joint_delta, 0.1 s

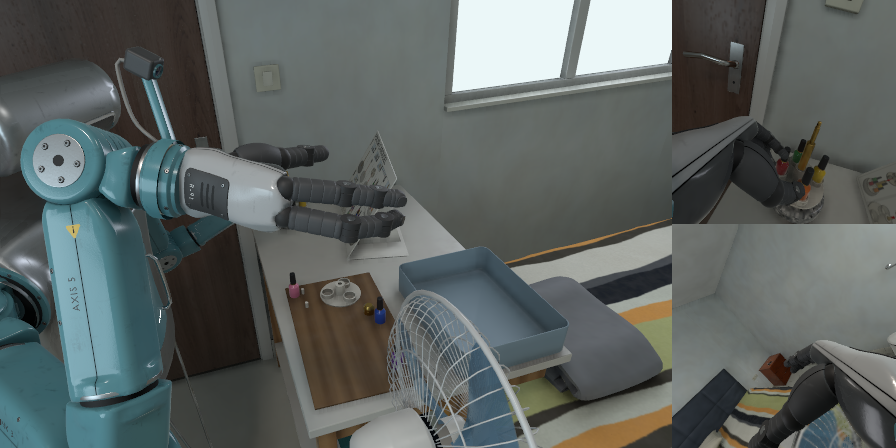R joints 85 39 -14 121 31 -108 116, 520 -299 641, 86 48 -18, 48 -87 -6, 96, tips 15 -12 123, 21 106 124, 4 106 125. L joints -3 21 37 108 -29 -73 123, 327 690 141, 60 57 -56, 67 -74 -3, 24, tips 15 -19 124, 15 -74 126, 7 -44 75. Torso joints 317. Base. Camera 507 -663 805, 0 87 -50, 100 -3 -5

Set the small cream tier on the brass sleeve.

L492454445563464473496499t500500500i500500500m500500500 B500500500
